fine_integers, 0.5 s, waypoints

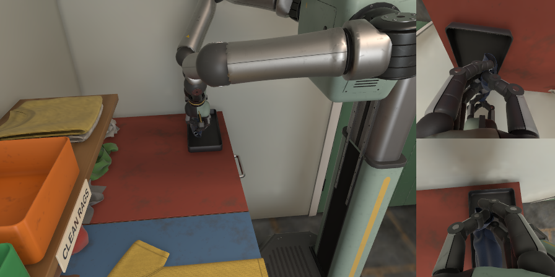R 449 -440 905, -5 -55 -83, -100 2 5, 0, tips 0 -1 141, 23 -4 142, 0 15 148, -23 -3 142. L 449 -244 904, -3 -42 -91, 100 2 -4, 0, tips 0 2 142, 23 4 142, 0 -13 148, -23 -2 144. Base. Camera 477 799 1511, -5 -84 -54, -100 8 -3
44879,-43951,90541,18671,-18721,5134,0,0,-66,14097,2303,-354,14216,0,1465,14841,-2303,-302,14233,44921,-24425,90411,19723,20233,-4707,0,0,208,14186,2303,403,14160,0,-1305,14812,-2303,-174,14444,0,0,0

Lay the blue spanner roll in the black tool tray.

44237,-43959,89103,18677,-18723,5112,0,0,1000,13441,2303,-367,14218,0,-366,14123,-2303,-307,14218,44263,-24428,89060,19709,20205,-4721,0,0,-1046,13454,2303,420,14146,0,385,14173,-2303,324,14202,17,-8,-2
